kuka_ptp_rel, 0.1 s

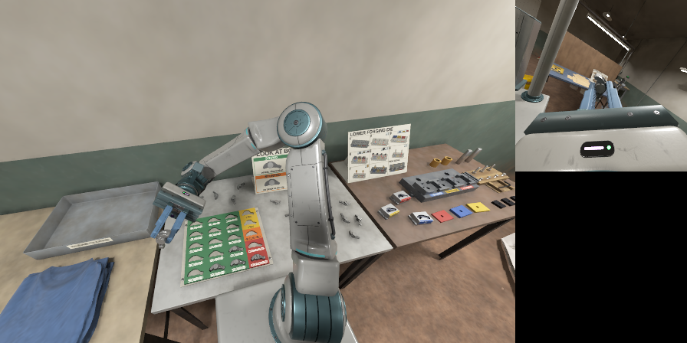R joints 19 45 65 116 46 97 19, 235 278 433, -95 26 17, 31 76 57, 19. Torso joints 571. Base. Camera 4 130 788, 71 -18 -68, -24 -97 0

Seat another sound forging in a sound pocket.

PTP_REL {A1 0.80, A2 -1.50, A3 -1.29, A4 0.68, A5 -0.46, A6 -1.28, A7 1.33}
GRIP(0.0)
